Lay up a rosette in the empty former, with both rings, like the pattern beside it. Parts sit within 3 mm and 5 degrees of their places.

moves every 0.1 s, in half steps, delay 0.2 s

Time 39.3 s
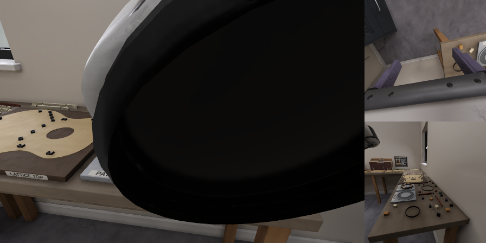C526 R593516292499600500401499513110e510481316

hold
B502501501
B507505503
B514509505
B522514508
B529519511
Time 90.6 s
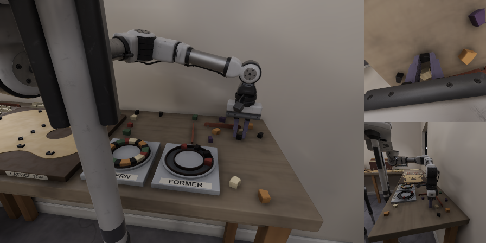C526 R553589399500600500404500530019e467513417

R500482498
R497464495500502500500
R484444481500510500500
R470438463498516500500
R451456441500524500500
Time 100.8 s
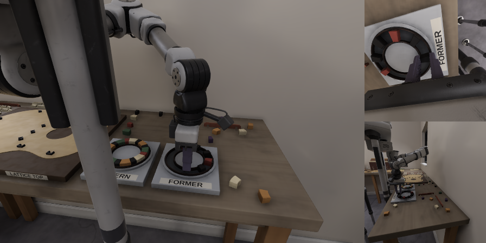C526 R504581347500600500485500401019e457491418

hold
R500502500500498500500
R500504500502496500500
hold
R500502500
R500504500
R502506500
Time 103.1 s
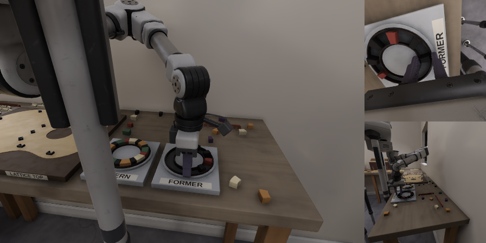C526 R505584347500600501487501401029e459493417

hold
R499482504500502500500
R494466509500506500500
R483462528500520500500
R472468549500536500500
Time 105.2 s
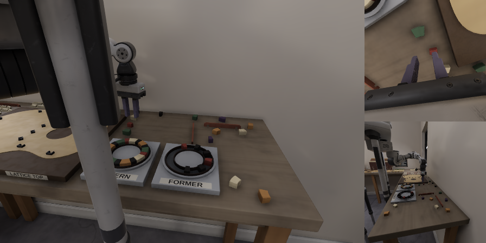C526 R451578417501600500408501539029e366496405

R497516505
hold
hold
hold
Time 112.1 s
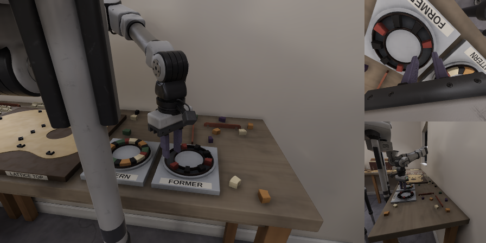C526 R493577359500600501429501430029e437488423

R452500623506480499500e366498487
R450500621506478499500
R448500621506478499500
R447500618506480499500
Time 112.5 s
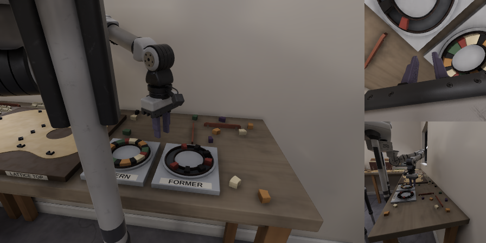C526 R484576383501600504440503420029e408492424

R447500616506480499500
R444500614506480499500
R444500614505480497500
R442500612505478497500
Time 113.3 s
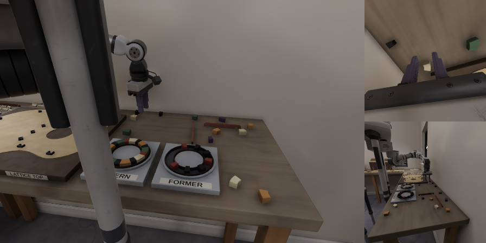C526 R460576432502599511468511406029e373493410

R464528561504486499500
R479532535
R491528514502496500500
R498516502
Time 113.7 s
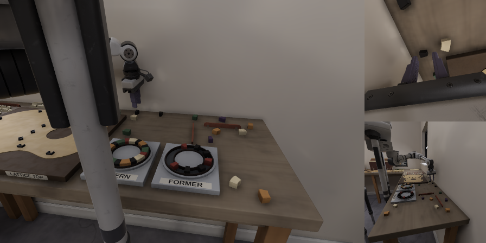C526 R449580450502599514479514403029e369496407

hold
hold
hold
R500506500
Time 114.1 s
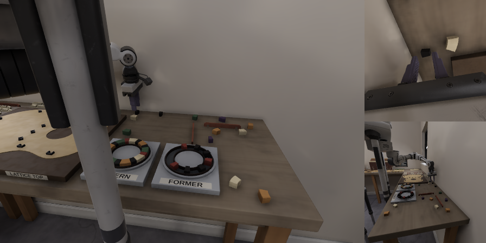C526 R448583452502599515481515403029e368498408

R502514500
R502522500498498500500
R500524498
R499518496498500498500
R501508494494500499500
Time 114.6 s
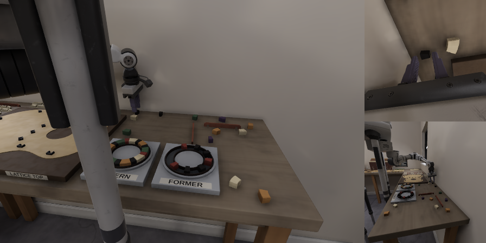C526 R448586452502599514481514403029e369500408

R498502492488500502500
R498500490484500503500
R498500490486500501500
R498500490488500501470
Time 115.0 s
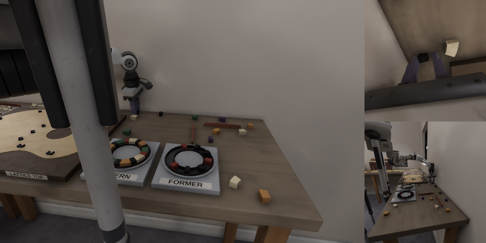C526 R448588450501600509482510402029e369501409

R499500494492500502500
hold
hold
hold
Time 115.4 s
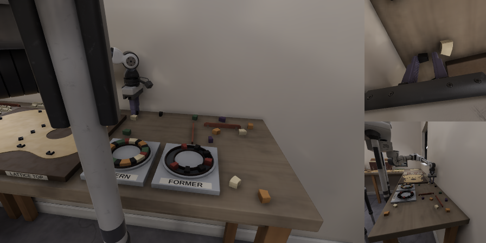C526 R448588448500600501482501402021e370502410

hold
R502482498500498500500
R505462493500496500500
R513444477500486500500
R526440458500472500500
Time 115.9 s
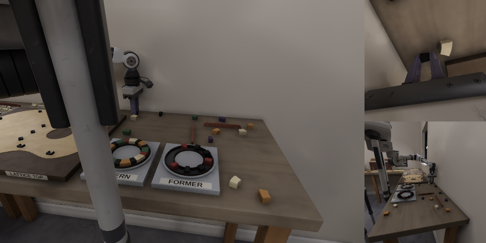C526 R448587448500600500482500402019e370502410

R541458432498454500500
R554482409498442498500
R560496395500436500500
R562500387500432500500
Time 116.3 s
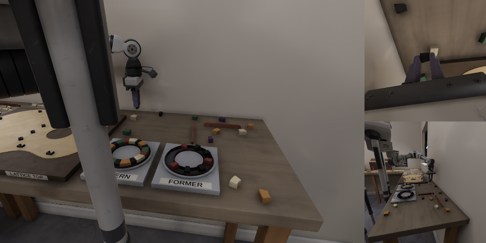C526 R453576440500600500503500400019e372494409

R563500384498430498500e545506529
R561500383498430498500e551522536
R559502381498432498500e569508536
R558502379500432500500e591490536
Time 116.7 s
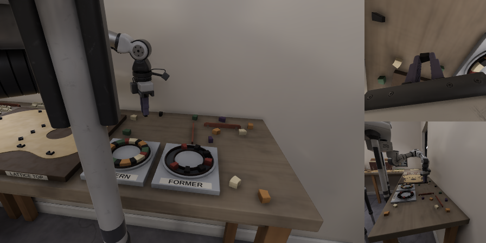C526 R466575416500600501549501413019e380490413

R558500379500430500500e607484532
R558500377498430498500
R553500376498430498500e625516529
R548502381498434500500e630532524
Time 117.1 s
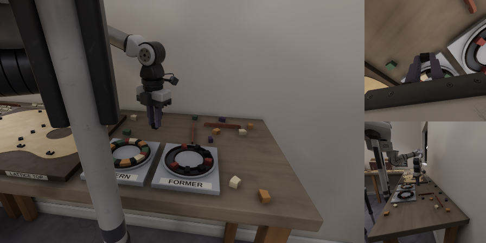C526 R479576391500600501585501447019e399489421

R540508401498444500500e619522510
R532516428500456500500e598510500
R518522457500472498500
R508524480498486500500
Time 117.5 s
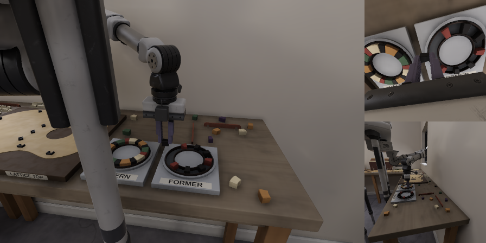C526 R489576366499600500600501491019e426492425

R503516493
R500506500
hold
hold
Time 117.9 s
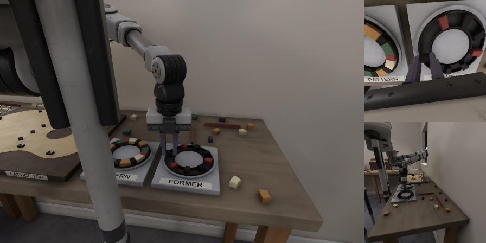C526 R492581360499600500600501505019e436495425

R502500500502498498500
R502502498
R500504498
R500504500
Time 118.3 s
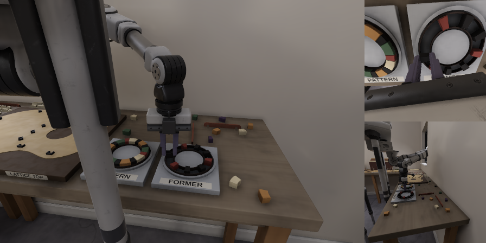C526 R492581360500600500600500505019e435495425

R500504500
R500504500
R500506500
R500508500
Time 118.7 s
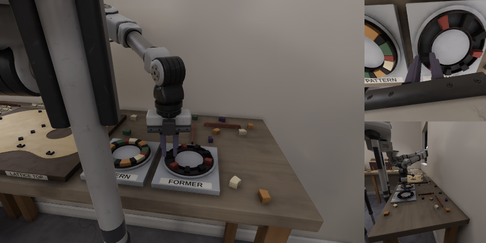C526 R492581360500600500600500505019e436495425

R500508500
R500508500
R500508500
R500506500
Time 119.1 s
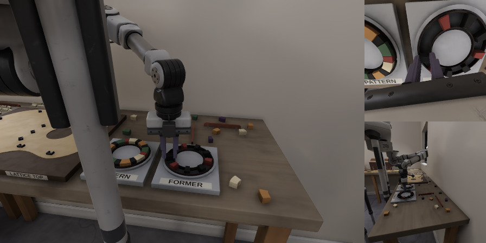C526 R492583360500600500600500505019e436496425

hold
R500502500
hold
hold
R500502500500500500510
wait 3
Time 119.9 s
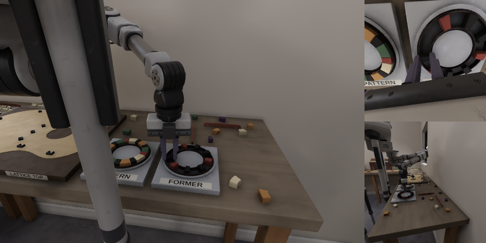C526 R492584360500600500600500505019e437496425

hold
hold
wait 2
R499482504500502500500
R499466513500506500500
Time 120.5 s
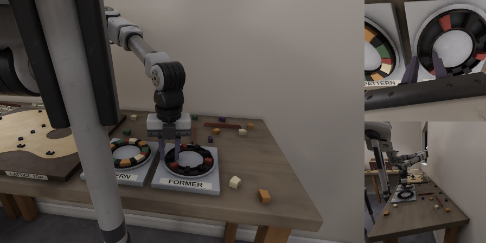C526 R492584360500600500600500505029e437497425

R493462536502522500500
R489468562504538501500
R483480594504554501500
R480494619506566501500
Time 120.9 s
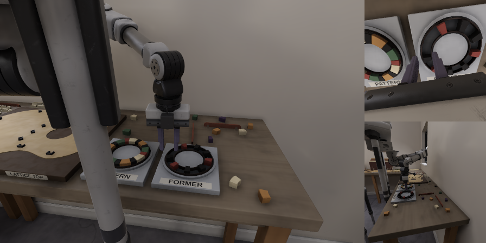C526 R491578365500600501600500494029e431493425

R476500630507572503500
R477500634507574503500
R478500636509574502500
R476500636509574504500
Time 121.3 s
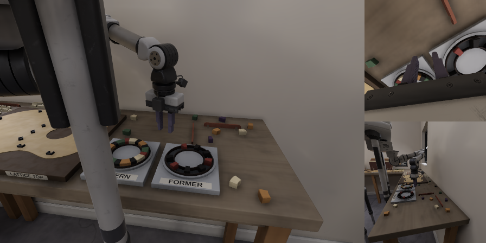C526 R487576390501600505586502449029e410492424

R475500634509576506500
R477500634509576506500
R479500631509574506500
R480502625508570507500
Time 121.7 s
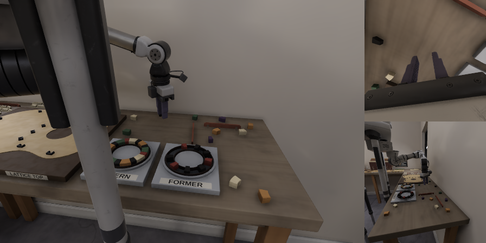C526 R481576419501600510546508412029e395494421

R483514604508560507500
R486530577508548507500
R491534545505530505500
R498528521502512502500
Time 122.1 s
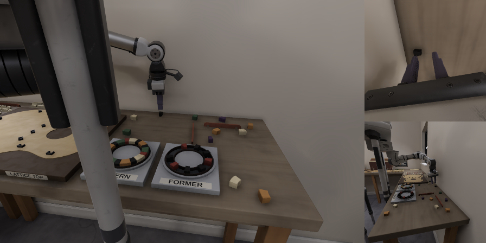C526 R477579444502599513501513401029e390497420

R501516506
hold
hold
R500500498500502500500
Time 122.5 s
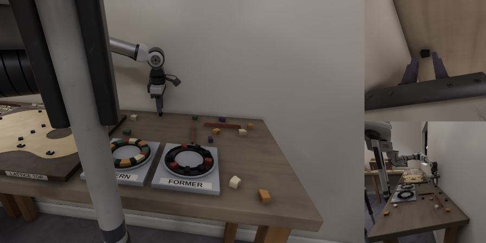C526 R476584448502599515492515401029e390501421

hold
R500500500500500500500
hold
R500506500
R500514500
R500522500500502502500
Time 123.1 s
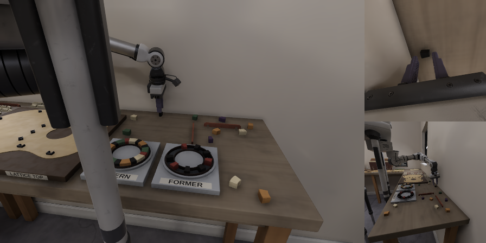C526 R476584448502599515491515402029e390500421

R500524500
R502516500498502500500
R501506496494500499500
R498502490488500501500
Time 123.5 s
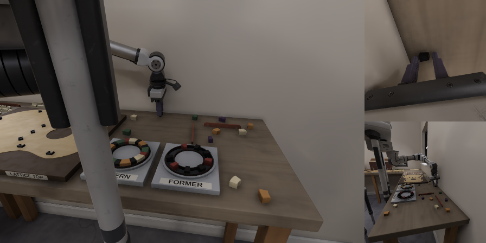C526 R476588448501599515490515402029e391502421

R498500488484500503500
R499500488484500503500
R500500490486500501470
hold
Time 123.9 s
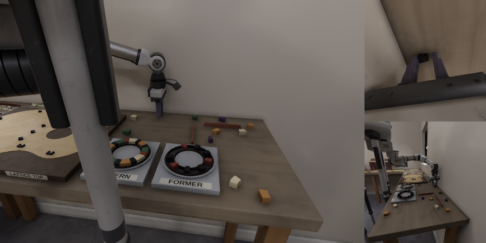C526 R476588446500600506490506401029e392504422

hold
hold
hold
hold
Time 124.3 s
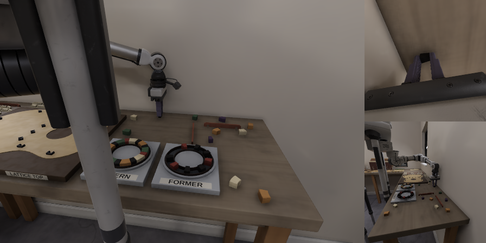C526 R476588445500600501490501401020e392505422

hold
R500482498
R500464492498498502500
R507446474498490502500
R513438454500480500500
R519456426500470500500
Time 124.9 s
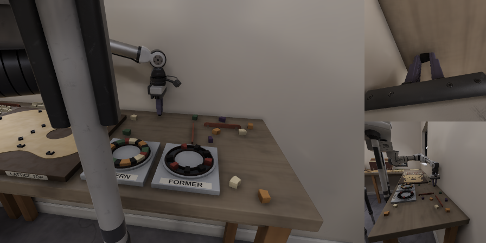C526 R476585444500600500490500400019e392503422

R524480403500462500500
R529496387498458500500
R530500383498456498500
R530500381498454500500
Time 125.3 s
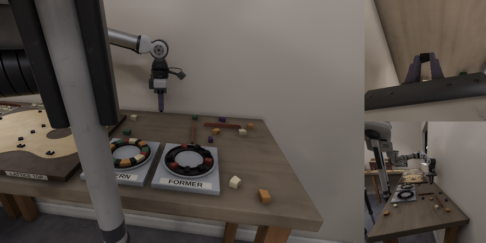C526 R480576430499600501511501401019e393495421

R530500381500454500500
R530502381500454500500
R530502381498454498500
R528500384498454498500
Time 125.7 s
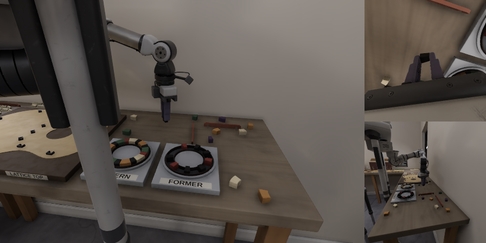C526 R486575404499600501543501410019e402491422

R526500390498456500500
R523508407498464500500
R518516431498472500500e568510502
R510522461500482500500
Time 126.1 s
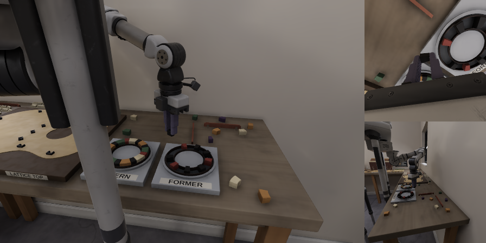C526 R493575380500600500570501428019e420487423

R504524483500492500500
R501516494
R500506500
hold
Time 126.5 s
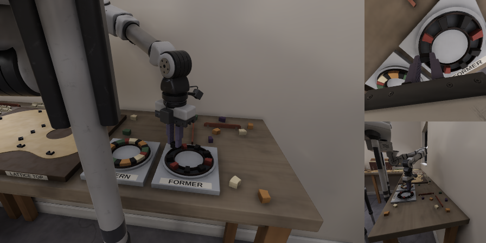C526 R495580370499600500579501439019e431489424

hold
R500502500
R498502500500498498500
R498504500
R498504500500500500500
